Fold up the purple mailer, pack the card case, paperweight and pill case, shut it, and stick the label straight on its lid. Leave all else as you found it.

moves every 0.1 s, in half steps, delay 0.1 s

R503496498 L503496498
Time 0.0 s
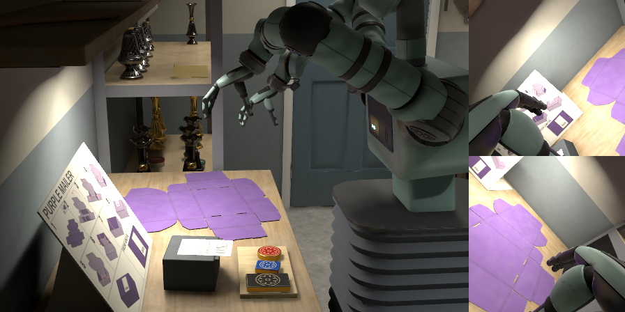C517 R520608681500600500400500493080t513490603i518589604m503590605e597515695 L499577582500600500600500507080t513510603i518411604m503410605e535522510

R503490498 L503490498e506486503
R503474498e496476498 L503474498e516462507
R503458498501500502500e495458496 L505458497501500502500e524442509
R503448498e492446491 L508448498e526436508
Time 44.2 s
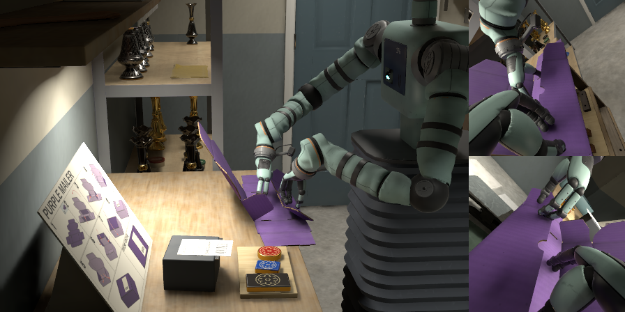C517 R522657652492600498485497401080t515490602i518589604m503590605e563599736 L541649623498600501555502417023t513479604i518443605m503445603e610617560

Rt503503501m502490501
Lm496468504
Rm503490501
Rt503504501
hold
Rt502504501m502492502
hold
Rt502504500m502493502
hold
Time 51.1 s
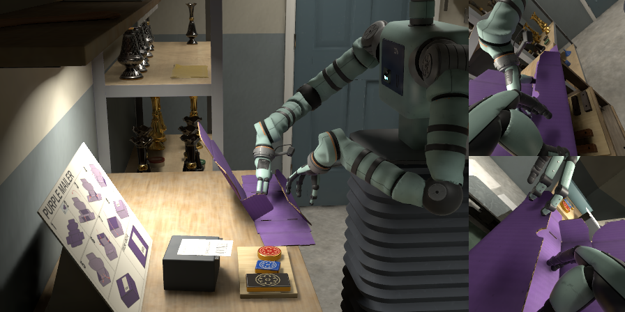C517 R522657652493600498484497401080t516490602i518589604m506589605e563600737 L552646625488599499556505417061t513490604i518431605m500402603e622619559

Rt496504501m499497502 L551522449494500540500m503522504
Rt496504501 L538520428494500538500m503527504
Rm500498502 L525524421494500538500m502524502
L508536422494500540500
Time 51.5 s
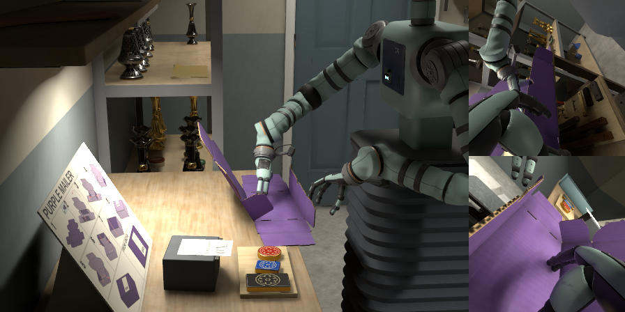C517 R522657652492600498484497401080t514490602i518589604m504589605e563600736 L564650613457590493552519417054t513492604i518430605m503420605e652609550

Rm500498501 L500536434494500536500
Rt496504500 L498520464497500520500
hold
Rt496504500
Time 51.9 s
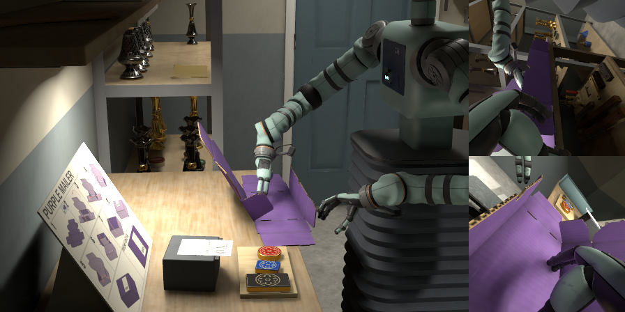C517 R522657652492600498484497401080t514490602i518589604m504589605e563600737 L564655602439579491547526416050t513492604i518430605m503429605e659604548

Rm500498501 L498500500500500500500
hold
Rm500498501
Rt495504500
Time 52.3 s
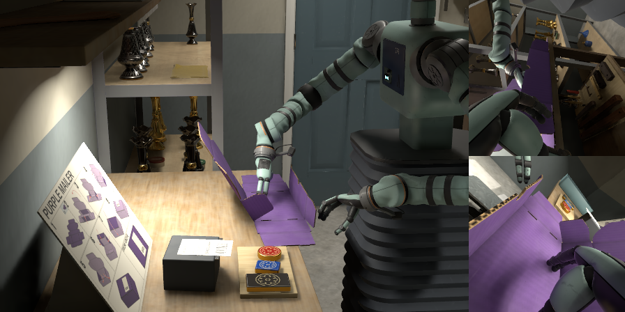C517 R522657652492600498484497401080t514490602i518589604m504589605e563600736 L564655602439579491547526416050t513492604i518430605m503429605e659604548

Rm500499501
hold
hold
Rt495505501
hold
hold
Rm500499501
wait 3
L479504489500506498500
Rt495505500 L457508478502510494500
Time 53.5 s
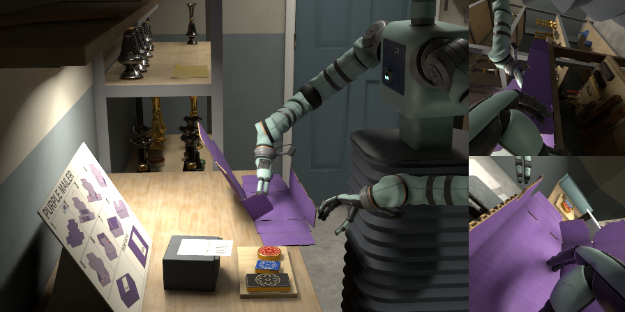C517 R523657652492600499484498401080t513491602i518589604m503590605e563600736 L563655601439579492546526415050t513492604i518430605m503429605e656604546

Rm500499501 L447502479513504477500
Rt495504500 L445490487524496457500
L446486499529490450500e390468454
L451484511531484450500
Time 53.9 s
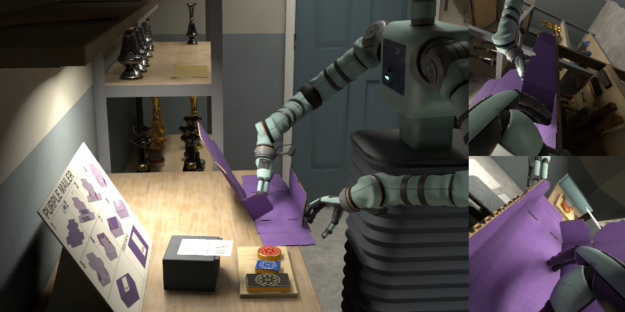C517 R523657652492600499484497401080t513491602i518589604m503589605e563599737 L553655599461592505554527420049t513492604i518430605m504430605e634598534

L457484524533478454500
L462486532534472458500
L472488540532464466500
L481490549525458475500
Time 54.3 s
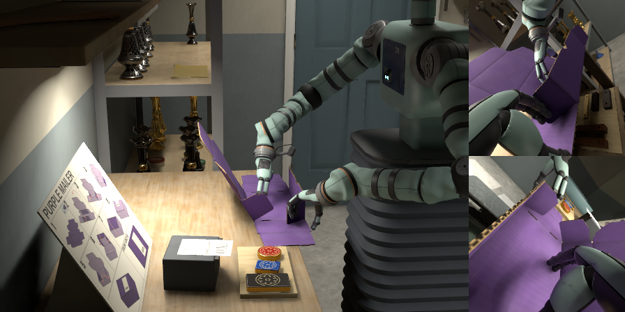C517 R522657651493600499484497401080t513491602i518589604m503589605e563599736 L546652606488596524577525441049t513492604i518430605m503430605e624601537

L491492554513454489500
Rm500500501 L497494556502452500500
L505496556494450506500
L511498557488452503500i501498500
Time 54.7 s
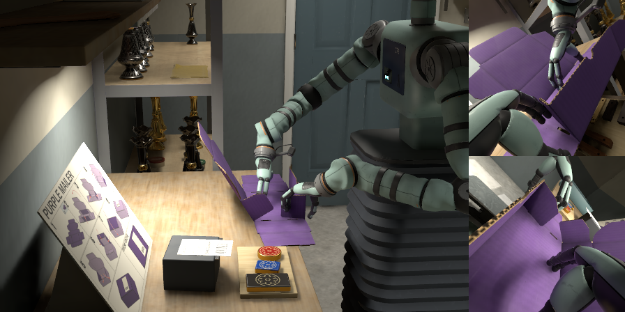C517 R522657652492600499484497401080t513491602i518589604m503589605e563599736 L545651616484595526592524468049t513492604i517431605m503429605e632615553

L517498555482456499500e559538658
Rt495504500 L523500551478460497500e539518628
L530500544478466495500e529506596
L532500536480472493500e522500573
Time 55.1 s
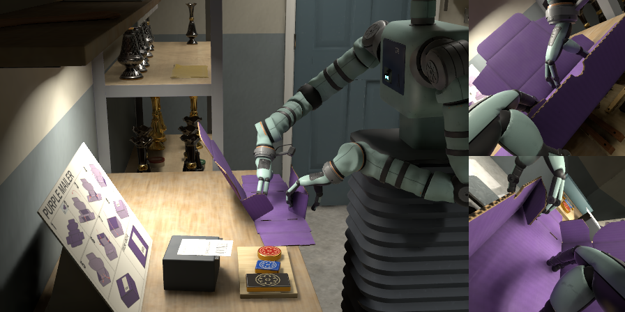C517 R523657652493600499484497401080t513491602i518589604m503590605e563600736 L550652628480598506598520499050t513492604i518428605m503429605e645625590

L521500521488482495500e514498543
Li500501500
hold
Li500502500
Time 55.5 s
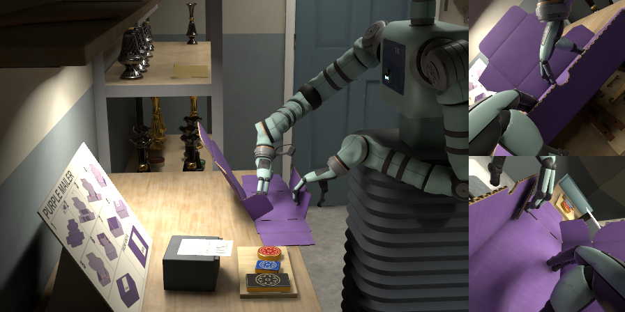C517 R523657652493600499484497401080t513491602i518589604m503590605e563600736 L553652631482598500598518506050t513492604i518428605m503429605e647624595

hold
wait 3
Li499502500
L496498496500502500500
Rm500499501 L485498487504510502500e480504457
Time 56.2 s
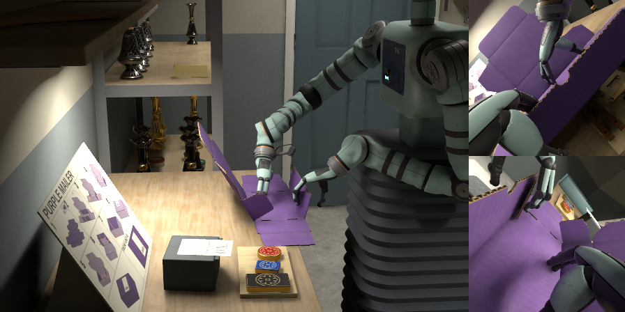C517 R523657652493600499484497401080t513491602i518589604m503590605e563600736 L553652631482598500598518506050t513492604i518429605m503429605e647624595

L471498478510516505500e458504422
L463498484e449504437
L460498496500500502500e449504475
L459500510494490502500i501501500e450506507
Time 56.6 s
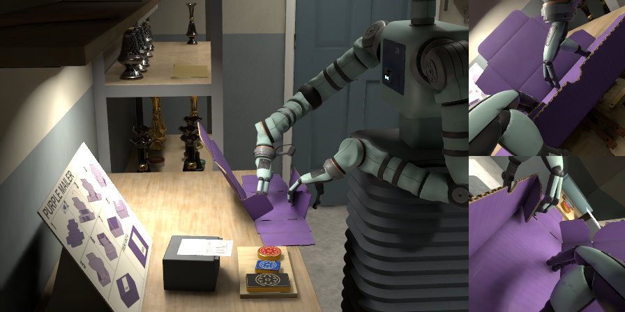C517 R523657652492600499484497401080t513491602i518589604m503590605e563600737 L547651628480598505598520499049t513492604i517430605m503429605e637626583

L461500518492486502500i501500500e453506521
L475498513e469504518
L492492502i500499500e486502499
L507462488500512494500e480496465
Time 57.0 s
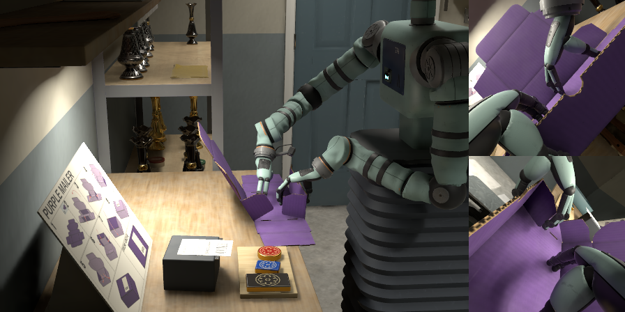C517 R523657652493600499484497401080t513491602i518589604m503590605e563600736 L541651631479598499598521505052t512495604i518430605m503429605e630626585

L513430479499526490500t500497500e475492450
L506414472499528484500e467496476
L493416474499524482500
Rt496504501 L493446486499514488500
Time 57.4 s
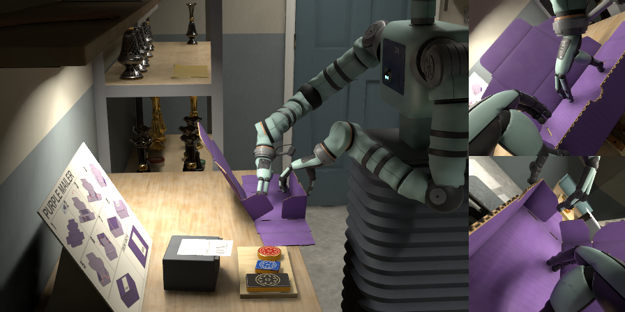C517 R523657652492600499484497401080t513491602i518589604m503590605e563600737 L544637626487599502599513489050t513492604i518430605m503429605e623626580

L496480496
hold
hold
Rt496504500
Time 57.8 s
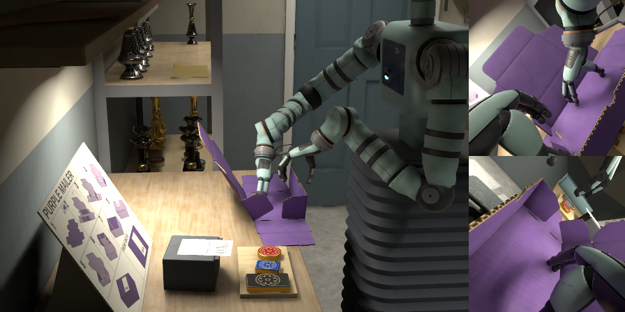C517 R522657652493600499484497401080t513491602i518589604m503589605e563600736 L544632625491600502598510485050t513492604i518430605m503429605e622626581

L496498498
L494498498500500498500
Rt496503500
hold
hold
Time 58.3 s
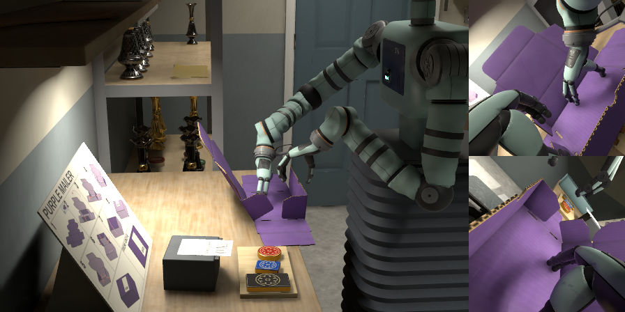C517 R522657652493600499484497401080t513491602i518589604m504590605e563600736 L543632625491600502598509485050t513492604i518430605m503429605e621626582

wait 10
Rm500499500
Lt500499500
L475498475508500494500t500493500i500506500m500506500
L445496439523502487500t500488500i500512500m500512500
Rm500499501 L427494414533502484500i500512500m500512500
L421494405539502484500t500495500i500503500m500501500
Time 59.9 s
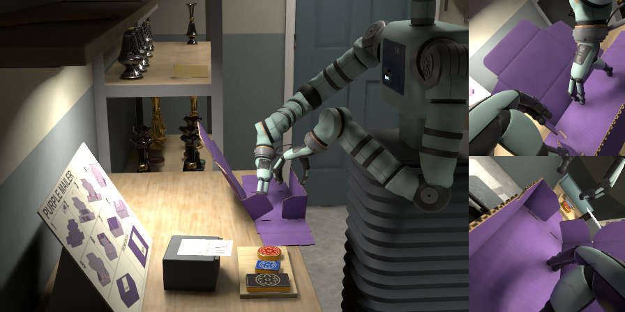C517 R522657652493600499484498401080t513491602i518589604m503590605e563599736 L538632619496599510599506485040t513487604i518434605m503434605e618625578

L425502406545502485500t501482495i500511497m500505498
Rm500499502 L429514404553500487500t500498500i500502500m500503500
L422526425551500491500t501492498i500508498m500505499
L410540459538504494500t502483494i499514496m501509498e432480506
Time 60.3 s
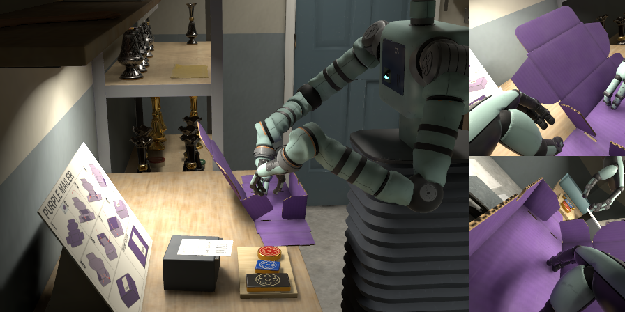C517 R522657652493600499484498401080t513491602i518589604m504590605e563599736 L522633599508590543599499484017t513473602i518445604m503441604e609619565

L402550492526508495500t500500501i500501500m500501500e410476529
Rm500500501 L401554518518510497500t499508502i500493502m500498501e398466538
L430548538516510495500e416470539
Rt496504501m499500501 L473534555522510493500
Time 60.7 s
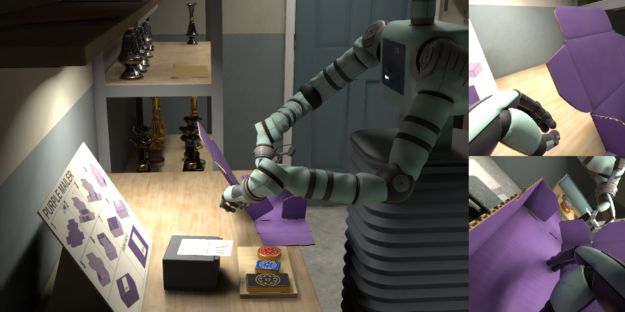C517 R522657651493600498484497401080t513491602i518589604m504589605e563599736 L500643596515575564597500477015t513473603i518446605m503444605e586611570

L500524562529510492500t500504501i500498500
L508520565531508490500
Rm499501501 L508518565531508490500
Rt496504500 L508518565533508490500
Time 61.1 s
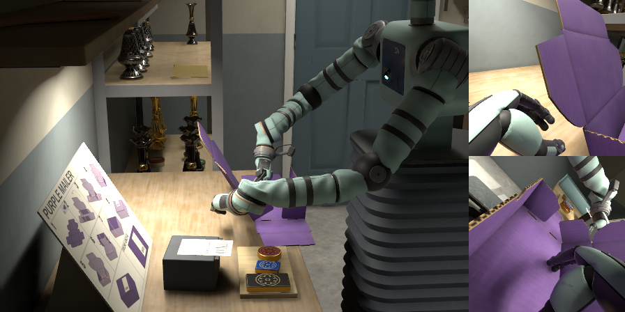C517 R522657651493600498484497401080t513491602i518589604m504589605e563599736 L500648610525558578595500470024t513479604i518442605m503442605e580610578

L519508549525506491500
L541488522
L542482506
L522490501
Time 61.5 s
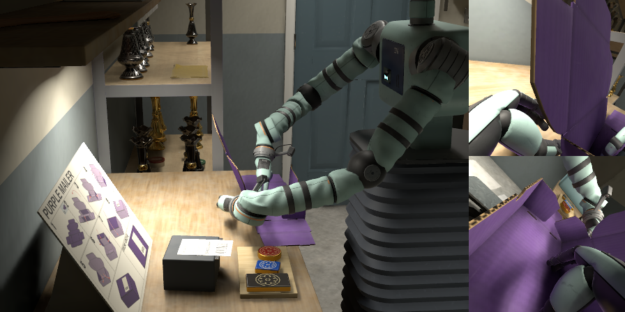C517 R522657652493600498484497401080t514491602i518589604m504590605e563599736 L506647618530545584594500467024t512479605i518442605m503442605e586614580

L493498484494500502500e499496480
L470502460486496505500e482482469
L471496438473492509500
L488482429461488512500
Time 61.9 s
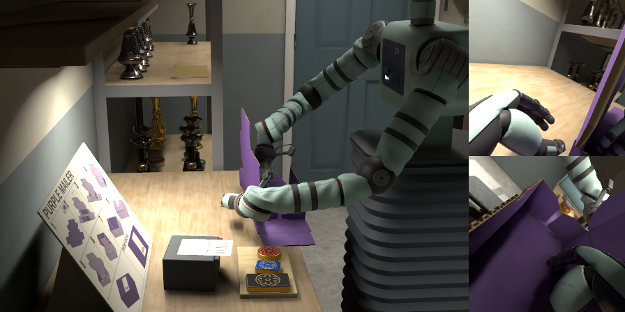C517 R522657652493600498484497401080t513491602i518589604m504590605e563599737 L504647613527553581595500469024t513479605i518442605m503442605e585612575

Rm498501500 L508474428457490514500
L522470431459498514500
L532468436461506512500
L541468442465510510500
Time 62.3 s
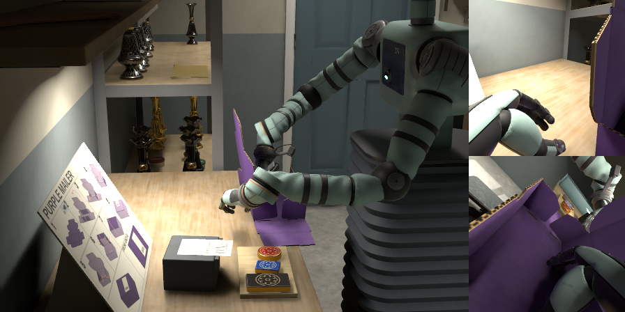C517 R522657652493600499484498401080t513491602i518589604m503590605e563599736 L507642596517578561596500473024t513479605i518442605m503442605e594613563

L534476460476510507500
L515488483
hold
hold
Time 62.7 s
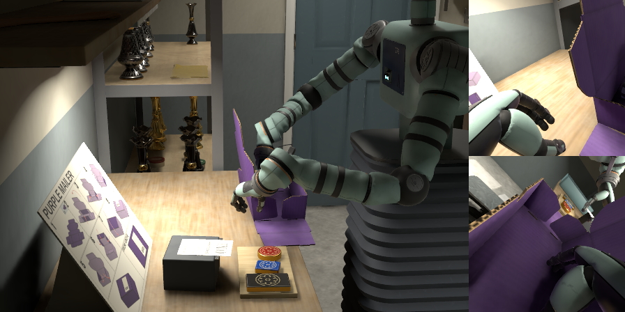C517 R523657652493600499484498401080t513491602i518589604m503590605e563599736 L513638589516587547595500468024t513479605i518442605m503442605e599612558

hold
hold
Rm499501501
hold
Rm500501501
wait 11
L504498498498504504500
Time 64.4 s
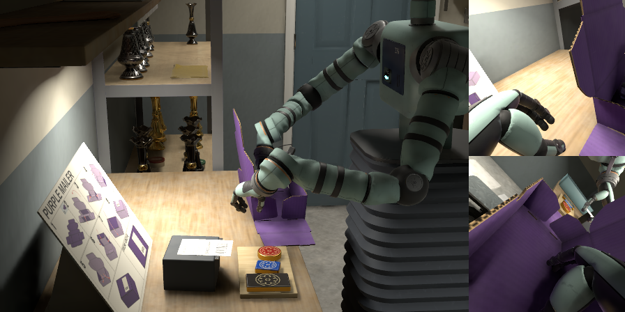C517 R522657652493600499484497401080t513491602i518589604m504590605e563599736 L512638589516586548595500468024t513479605i518442605m503442605e598612558

Rm499501501 L539490484485522519500t500506500i500494500m500494500
L576482470474542533500t500512500i500488500m500489500e568508470
L594478465470550538500t500517500i500484500m500484500e584506469
L596482463468550542500t500514500i500487500m500487500e592502469
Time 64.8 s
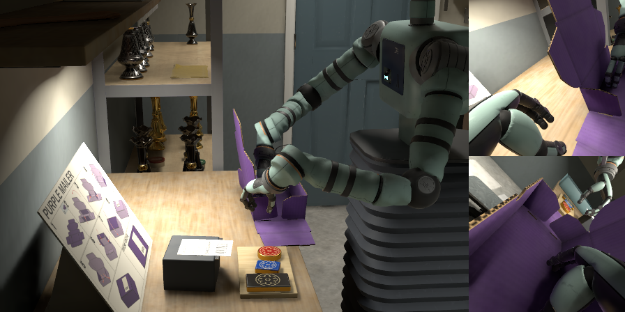C517 R522657652493600499484497401080t513491602i518589604m504590605e563599736 L524636585508594532585510449038t513486605i518435605m503435605e612614553

L592494469465548544500e599506486
L585508477465544546500
L581524487467540550500
Rt497503500 L577536490467536554500
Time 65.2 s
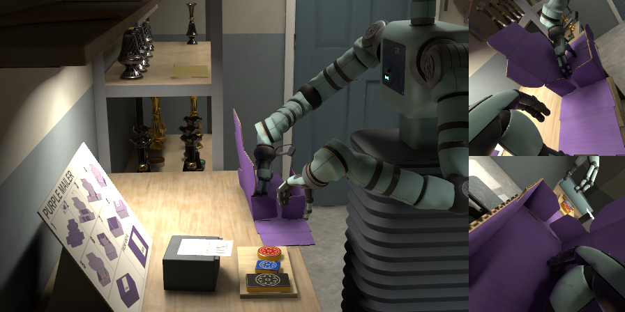C517 R522657652492600498484497401080t513491602i518589604m503590605e563599736 L543636578480598507557518420059t513497605i518425605m503425605e635616555

L575544492467532556500e623516585
L568550496469530558500e615506599
L554562501469526560500
Rm500501501 L540576504468522564500e573490582
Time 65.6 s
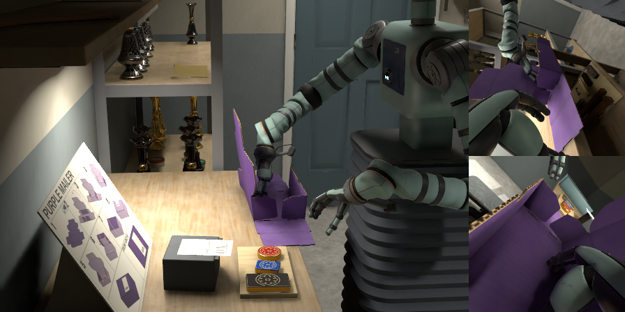C517 R523657652492600498484497401080t513491602i518589604m503590605e563599736 L558646577440580494529515405060t513497605i518425605m503425605e660618576

L524590509472518567500e547488549
Rt498503501 L509594511474514563500e512500533
Rt498503501 L480562505482506537500e482510501
L450524501e463514474
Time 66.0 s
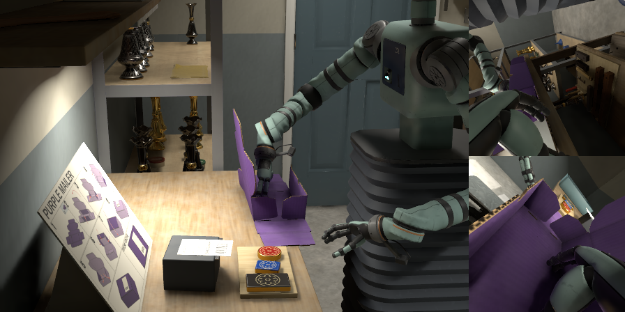C517 R523657652492600498484497401080t512491602i518589604m503590606e563600736 L562662578412546491514506401060t513497605i518425605m503425605e665617583

Rt498504501 L440508499e456514471
L442498499500500496500e457512478
Rm500501500 L464470498500500494500
Rt498503500 L486442497501500490500
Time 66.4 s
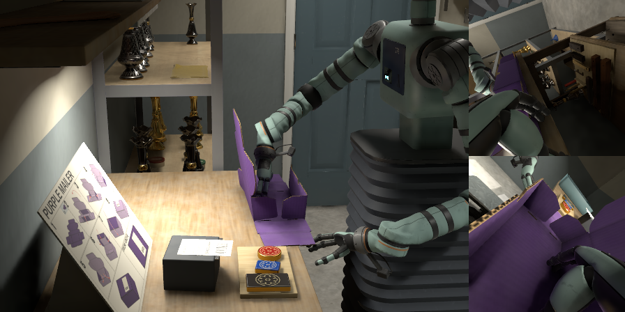C517 R522657652492600498484497401080t513491602i518589604m503590606e563599736 L549664578410542490513504401060t513497605i518425605m503425605e656619577

L492430504501500486500
L487430511501500482500
L481432519503500478500e487490455
L476434527503502476500e470496460
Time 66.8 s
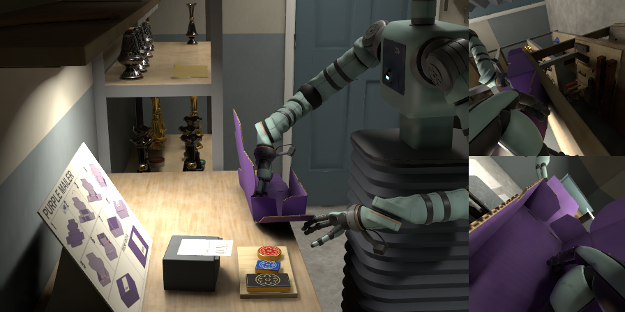C517 R522657652492600499484498401080t513491602i518589604m503590605e563599736 L548650580415552490513502401060t513497605i518425605m504424605e657616566

L474438533503502476500
L474444541503500474500
L471450546503498474500
L467456548503498474500
